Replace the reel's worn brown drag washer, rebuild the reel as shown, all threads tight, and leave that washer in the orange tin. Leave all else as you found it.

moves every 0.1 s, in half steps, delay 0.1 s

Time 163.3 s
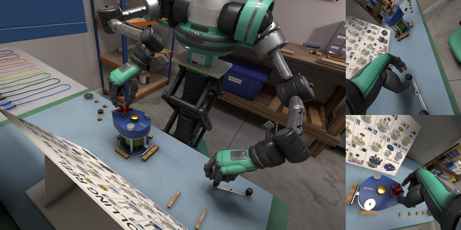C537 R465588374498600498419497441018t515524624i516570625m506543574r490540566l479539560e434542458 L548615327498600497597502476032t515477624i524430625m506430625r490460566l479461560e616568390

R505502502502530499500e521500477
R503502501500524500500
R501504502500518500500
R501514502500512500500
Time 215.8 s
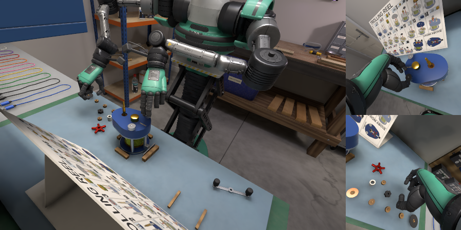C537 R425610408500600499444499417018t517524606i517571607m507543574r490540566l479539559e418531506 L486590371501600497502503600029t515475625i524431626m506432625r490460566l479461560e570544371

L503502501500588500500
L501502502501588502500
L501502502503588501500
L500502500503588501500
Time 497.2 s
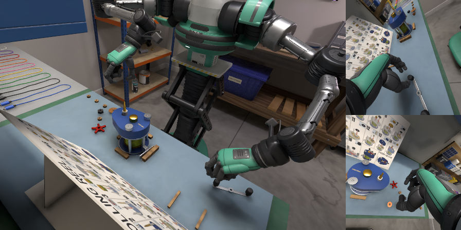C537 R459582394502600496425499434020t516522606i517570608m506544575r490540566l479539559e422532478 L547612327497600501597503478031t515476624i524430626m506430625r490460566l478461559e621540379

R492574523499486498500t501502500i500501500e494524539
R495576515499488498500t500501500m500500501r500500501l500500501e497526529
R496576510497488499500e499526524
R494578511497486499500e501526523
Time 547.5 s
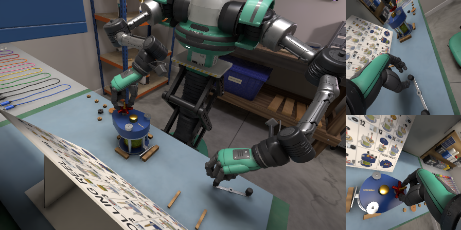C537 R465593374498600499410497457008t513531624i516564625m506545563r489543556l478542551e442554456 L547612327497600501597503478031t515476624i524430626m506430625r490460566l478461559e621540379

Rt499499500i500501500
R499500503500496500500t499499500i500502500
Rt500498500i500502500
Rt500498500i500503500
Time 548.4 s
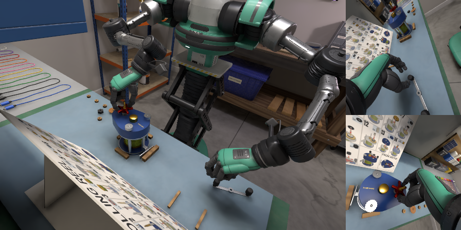C537 R465593374498600499412497453013t514527624i516568625m506543569r490540562l479540556e440554457 L547612327497600501597503478031t515476624i524430626m506430625r490460566l478461559e621540379

Ri500498500
Rt501506498i501494498m500500499r500501499l500500499
Rm500500497r500500497l500500497
R500498500498502501500t501507499i501494499m500500497
R502498499498510501500m500500497r500500497l501501498
R503498501500520500500t501507499i500495499m500500497r500500497l501501498
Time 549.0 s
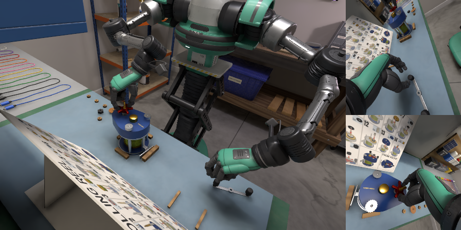C537 R465593374498600499412497453010t515529624i516565625m506543572r490540564l479539557e440554457 L547612327497600501597503478031t515476624i524430626m506430625r490460566l478461559e621540379

R503500501500526500500t502508498i500493498m500500497l500501498
R503500501500526500500t503508498i500491498m500500497r500500497l500500498
R503498501500526500500t504510497i500490497m500500497l500500498
R503498503500526500500t505511497i501488497m500500497r500501497l500501498e518496480
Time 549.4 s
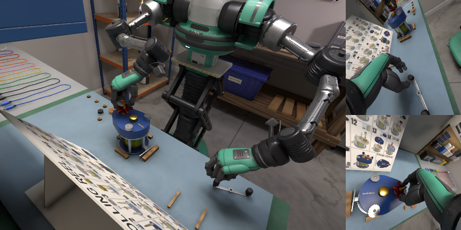C537 R465593374497600499405497468009t512531624i516566625m506543568r491540560l479540554e444555454 L547612327497600501597503478031t515476624i524430626m506430625r490460566l478461559e621540379

R501498504500526500500t506512497i501487496m500500497l500501498e513486480
R501498504502526499500t506513497i501486496m500501498e512482480
Rr499501499l500501499
R501498502500506500500t506513496m500501499
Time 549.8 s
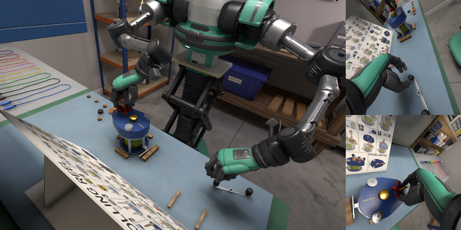C537 R465593374497600499401497486008t513531624i516565625m506544564r491541557l479541552e447553450 L547612327497600501597503478031t515476624i524430626m506430625r490460566l478461559e621540379

Rm500501499r499501499
hold
Rt505510497i501490497r500501499
R501498502500496500500t501503499i500497499r501500500
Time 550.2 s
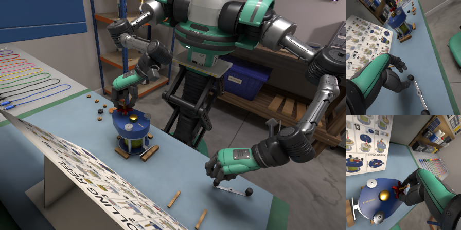C537 R465593374497600499401497488009t513531624i515565625m506545563r490542556l478542551e447553450 L547612327497600501597503478031t515476624i524430626m506430625r490460566l478461559e621540379

R501498502500490500500t500499500i500501500r500499500
Rt500499500i500501500
Rt500498500i500502500
R500500500500500500500t500498500i500502500
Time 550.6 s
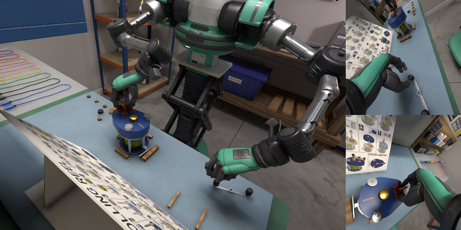C537 R466593374497600499401497484011t513529624i515567625m506545563r490541556l478542551e446553450 L547612327497600501597503478031t515476624i524430626m506430625r490460566l478461559e621540379

Rt500496500i500504500
hold
Rt500497500i500501500m500499502r500500501l500499501
R501494502t502498500m500499505r500498503l501498503
R501474502m500500506r500499505l501497504
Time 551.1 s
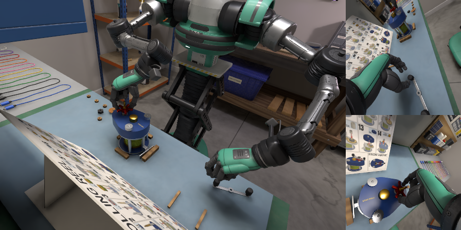C537 R466593374497600499401497484017t513525624i515571625m506544564r490541557l478541552e446553450 L547612327497600501597503478031t515476624i524430626m506430625r490460566l478461559e621540379

R500454500m500500506l501499505e490466491
R500448500m500500506r500500503l500499504e485448489
R500454500m500499504r500500502l500500503e487450490
R500472500m500500503r500500502e494470496
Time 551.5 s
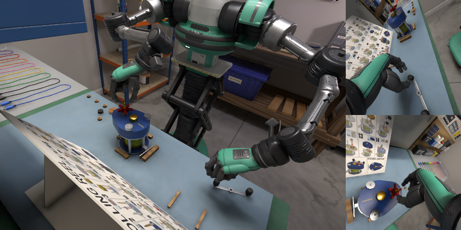C537 R466584374497600499401497484018t514524624i515570625m506544572r490540562l479539557e445546449 L547612327497600501597503478031t515476624i524430626m506430625r490460566l478461559e621540379

R498490501r500500502l500500502
R498498501r500500502
Rr500500502
hold
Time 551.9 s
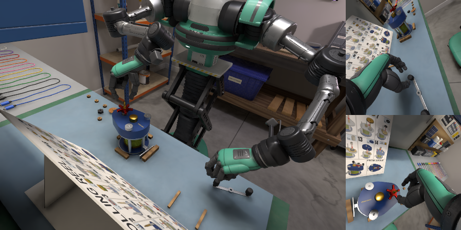C537 R465582374497600499401497484018t514524624i515570625m506544574r490540565l478539559e444543449 L547612327497600501597503478031t515476624i524430626m506430625r490460566l478461559e621540379

Rt501496501i500505501m500500504
Rt500485502i502515502m499504522
Rt500473501i505527500m497526543
Rt500470498i506525498m498554543
Rt501479497i506517498m501551526
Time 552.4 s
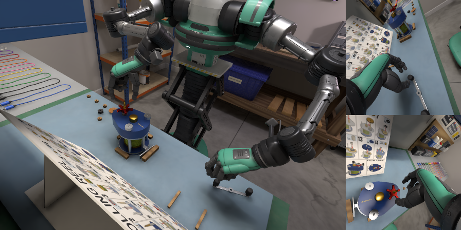C537 R466582374497600499401497484034t515514626i517581627m506545590r490540566l478539560e444543449 L547612327497600501597503478031t515476624i524430626m506430625r490460566l478461559e621540379

Ri504510498m503536507
Rt500496499m502516500
hold
hold
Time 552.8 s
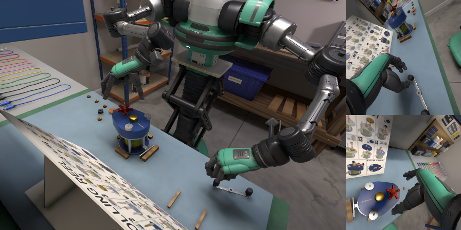C537 R466582374497600499401497484096t515489623i524605624m506602626r490540566l478539560e444543449 L547612327497600501597503478031t515476624i524430626m506430625r490460566l478461559e621540379

R489498511500494500500t500510501i500495501m500494500e483488511
R478498521500490500500t500516501i500489501m500488500e465474525
R464498534500484500500t500515501i500488501m500488500e450464541
R454498542500480500500t500512500i500488500m500488500e443468557
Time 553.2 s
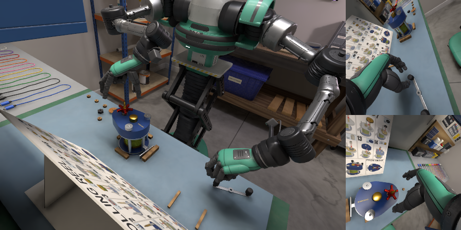C537 R463582376497600499402497480087t515497624i524600625m506600625r490540566l478539560e440540451 L547612327497600501597503478031t515476624i524430626m506430625r490460566l478461559e621540379

R446500549500478500500t500513500i500489500m500488500e442480570
R444500554500476500500t500514500i500489500m500488500
R444500554500474500500t500513500i500489500m500488500
R443502553502474499500i500489500m500488500
